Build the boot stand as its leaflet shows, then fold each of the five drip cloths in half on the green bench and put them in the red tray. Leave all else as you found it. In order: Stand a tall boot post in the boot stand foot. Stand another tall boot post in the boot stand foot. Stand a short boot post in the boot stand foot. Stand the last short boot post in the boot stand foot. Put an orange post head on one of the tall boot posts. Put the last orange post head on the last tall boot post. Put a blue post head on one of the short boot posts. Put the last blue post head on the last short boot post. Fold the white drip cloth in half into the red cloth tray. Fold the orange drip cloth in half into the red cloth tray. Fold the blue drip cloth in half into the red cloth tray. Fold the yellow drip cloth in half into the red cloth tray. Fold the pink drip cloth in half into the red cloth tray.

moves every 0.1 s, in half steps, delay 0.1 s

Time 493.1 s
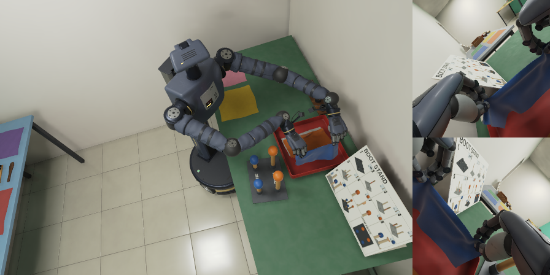C557 R558836408508594467546467418000t516541623i523554625m506551625r490543556l478541551e472788404 L601833419508594467498533594000t520458623i524439624m508452626r490458556l478458551e547799517

R493528529501502498500 L496530528
R491520541502502501500 L491520540503502499500
R489516547504502501500 L490516543e506510547
R489516545 L491514541504502501500
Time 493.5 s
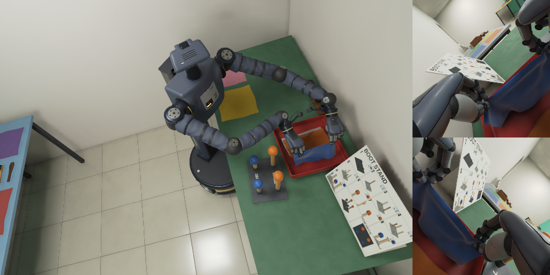C557 R557842413508594467544467417000t516541623i523554625m506551625r490543556l478541551e473792407 L600838424509594467499533594000t520458623i524439624m508452626r490458556l478458551e547803522

R492514538504502501500 L492512538
R492512531 L492512531504500501500
R493508523502500501500 L496510522
R496506518 L496506516502502501500
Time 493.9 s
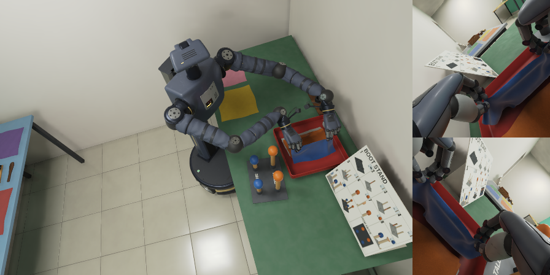C557 R555845422507595469543469415000t516541623i523554625m506551625r490543556l478541551e475795411 L598841433508595470500530595000t520458623i524439624m508452626r490458556l478458551e547805531

R497502507502500501500
hold
hold
hold
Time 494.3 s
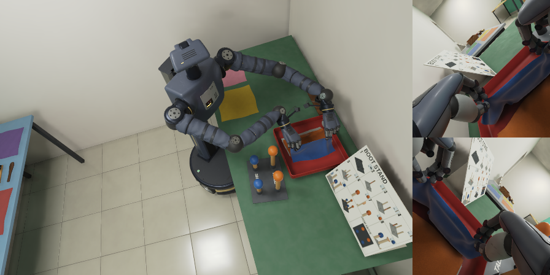C557 R554845424507595470544470415000t516541623i523554625m506551625r490543556l478541551e475796412 L598842434507595470500530595000t520458623i524439624m508452626r490458556l478458551e547805532

R499504504 L499504504
R496508509 L498508510
R496512516 L498514516502500501500
R495514519502500501500 L497516520
R493520523504502500500 L494522521502500501500
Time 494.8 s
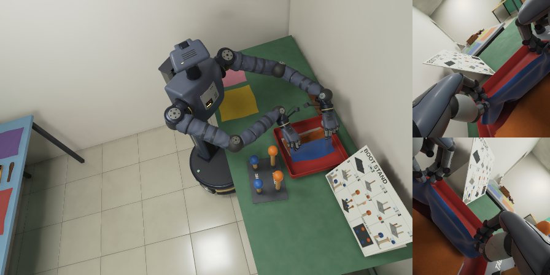C557 R554847426507595470544470415000t516541623i523554625m506551625r490543556l478541551e475797413 L598844436507595470500530596000t520458623i524439624m508452626r490458556l478458551e547806534

R495522526 L495524524502502501500
R494522528502500501500 L495524526504502501500
R494522528502500501500 L495524526
R492522527504502501500 L495526526503500499500
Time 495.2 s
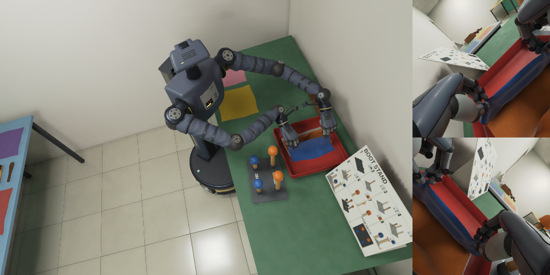C557 R553851431507596472543472414000t516541623i523554625m506551625r490543556l478541551e476800417 L596849441506596472501528596000t520458623i524439624m508452626r490458556l478458551e546808538

R494520528 L495524526503500499500
R494522528 L495526526504502501500
R493522525502500501500 L495524524
R493516523 L495524524
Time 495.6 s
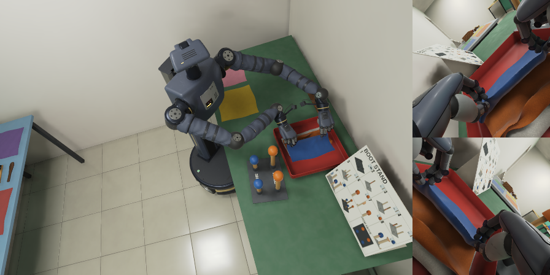C557 R551856437506596474543474413000t516541623i523554625m506551625r490543556l478541551e476803421 L595854447506596474501526597000t520458623i524439624m508452626r490458556l478458551e544810542

R494514521 L494522521
R496510518 L494518517
R498506512 L498512512
hold
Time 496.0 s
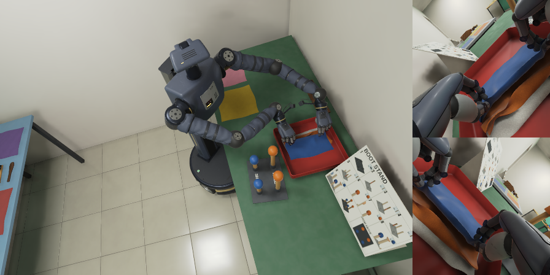C557 R550859442505597474543475413000t516541623i523554625m506551625r490543556l478541551e476805424 L594859451506596474502526597000t520458623i524439624m508452626r490458556l478458551e543812546

hold
R498500499 L500500500
hold
hold
hold
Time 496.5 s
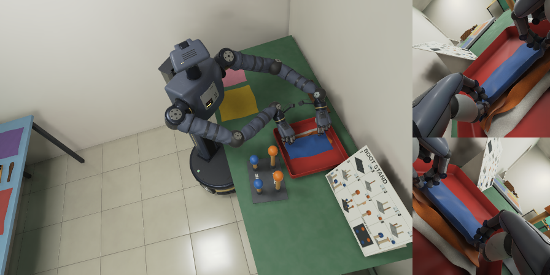C557 R550860442505597474543475413000t516541623i523554625m506551625r490543556l478541551e476805425 L594860452506596474502526597000t520458623i524439624m508452626r490458556l478458551e543812546

Rt501511496i499495498m499494497r500500501 Lt497490496i499503499m498507496l500500501
R499500502t500501499i500502500m500502499r500499504l500499501 L499500502t496500499i500499500m499498498r500501502
R499500504t499491501i500509500m500512500r500498508l501498506 L499500504t496511501i500496501m499487500r500502505l501501504
R497500507t499487501i500512500m500514500r500498505l501498507 L498498506t495515501i500495501m500485500r500502509l501502505
R497500507t499486502i500511501m500513501 L498498506t495517502i500495501m499482501
R499500508t500492501i500505501m500506501r500500502l500500504 L497500507t498508501m499491500
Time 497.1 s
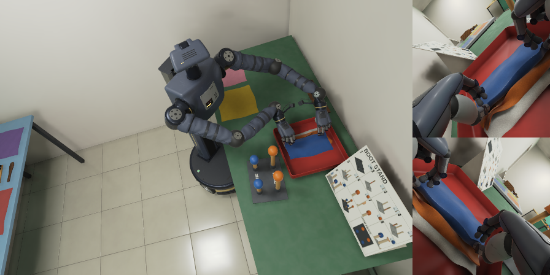C557 R550860443505597474543475413011t515534624i523561625m506561625r490541562l479539556e476805425 L594860453506597474502525597011t516465624i523436625m507442625r490460561l478459555e543812547

R500498506t500497500m500502500r500500502l500500502 L497500507i500499500r500500502l500500502
R498498506 L498498506
R497498507r500500502 L498498506l500500502
R499498508 L498498506
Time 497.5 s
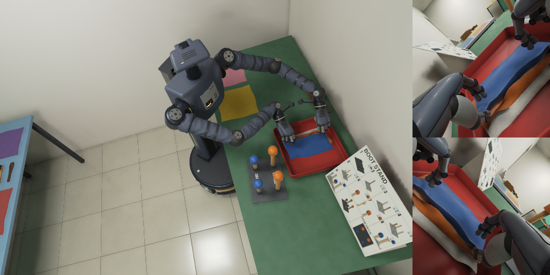C557 R550860444505596474543475413024t515527624i523566626m506567625r490541564l479539559e476805426 L593860454506596474502526597025t515473624i523434625m506433625r490460566l478460558e542812549

L498498506
Ll501501501
L500500500
hold
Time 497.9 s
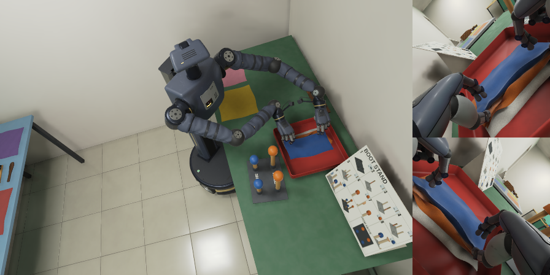C557 R549859446505597474543475413024t515527624i523566626m506567625r490541566l479539560e477805427 L593859455506596474502526597025t515473625i523434625m506433625r490460566l478460559e542812550

R498498499t500495500i500505499m500505500 L501498498t500504500i500496500m500496500
R498490499503500499500t500487500i500513499m500513500 L499490502502500501500t500512500i500487500m500488500e507486505
R499480502504500500500t500486500i500515500m500515500 L499480504504498501500t500514500i500485500m500486500
R499468502506498502500t500489500 L499468504506498500500m500489500
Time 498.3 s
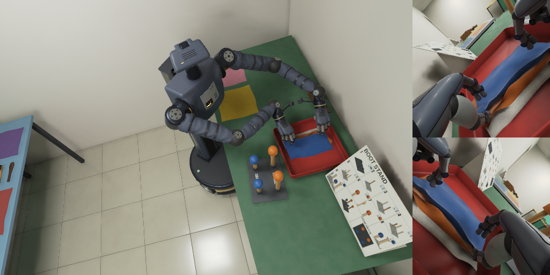C557 R549859445506597475543475413034t515522624i523571625m506571625r490541566l479539560e476805426 L593859455505597475502525597033t514477625i523429625m506429625r490460566l479461559e543811550

R497458501507496503500 L497458507510498502500
R496448500510494502500m500501500 L494446511512494502500
R491442501514490503500 L486440514511490504500
R480442497513484505500e493464446 L469442525511482504500
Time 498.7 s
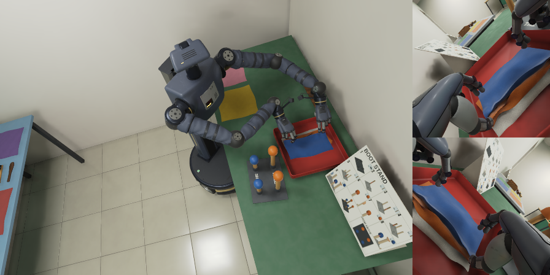C557 R549850446505598481545481413055t515512624i523582626m506582625r490541566l479539560e477802422 L593850457505598481499519598054t514488625i523418625m506418625r490460566l479461559e545806553

R467448496513476505500e485460432 L454450532513476505500
R462458494511472504500e479460430 L449458534513474505500
R463466495509474504500e478460438 L447466531511474504500
R470474495509478505500e480470452 L453474527507476505500
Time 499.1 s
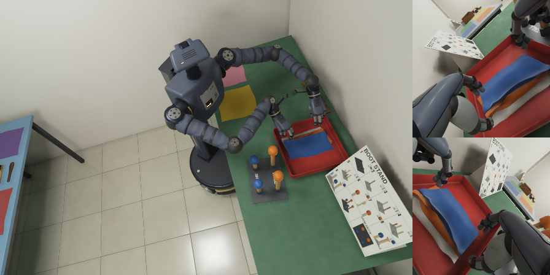C557 R544840446504599490557489419055t515511624i523582626m506582625r490541566l479539560e474794409 L586840463504599490485511598055t514488625i523418625m506418625r490460566l479461559e545798563

R478478496507480505500 L464478523505480504500
R484484498505486504500 L472484517505486504500
R488488498503490503500 L481488512503490503500
L489494507
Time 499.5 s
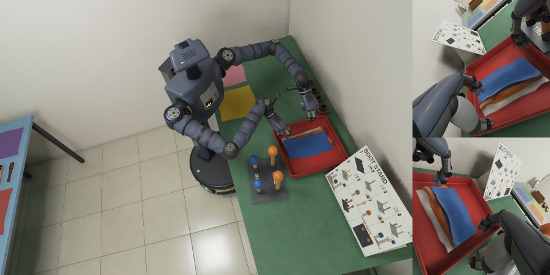C557 R538834445503600496570495429055t515511624i523582626m506582625r490541566l479539560e470790401 L576835469503600496468505595055t514488625i523418625m506418625r490460566l479461559e544795569

R498498499
hold
hold
B498500503
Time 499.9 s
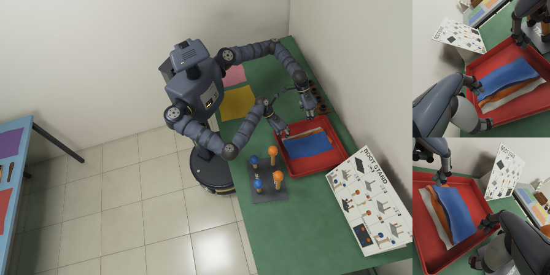C557 R537834445502600497572496431055t515511624i523582626m506582625r490541566l479539560e469790399 L575834470502600497466504594055t514488625i523418625m506418625r490460566l479461559e543794570

B492500511
B484500523
R498498506 L498496506500500500500 B476499536
R497496507 L497496507 B468499548
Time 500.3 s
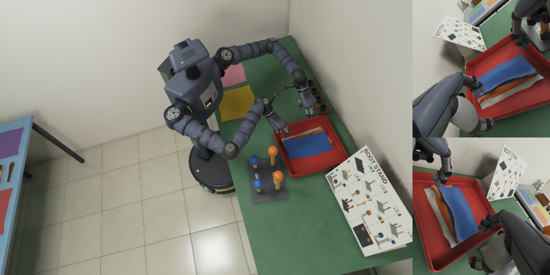C557 R536834450502600497574497433055t515511624i523582626m506582625r490541566l479539560e469790403 L573834476502600497463503593055t514488625i523418625m506418625r490460566l479461559e539794576

R497496507 L497498507 B461498558
B456497565
B452497572
R497498501 B449496574
